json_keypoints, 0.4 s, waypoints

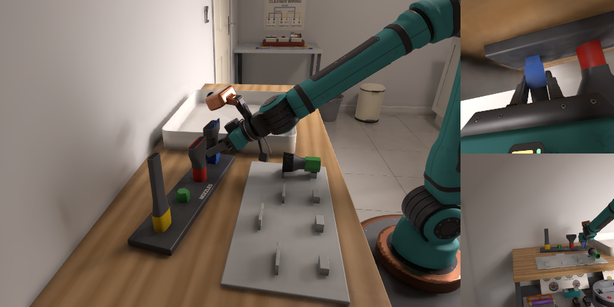R 672 279 60, 81 16 -56, -19 98 1, 33. Camera 237 963 460, 43 -78 -46, -88 -48 -1
{"arm": {"points": [574.9, 259.6, 127.4, 677.4, 252.8, 60.1, 667.5, 304.6, 60.5]}}

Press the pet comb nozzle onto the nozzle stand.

{"arm": {"points": [575.2, 259.3, 106.4, 674.6, 268.3, 39.0, 670.9, 287.9, 39.1]}}
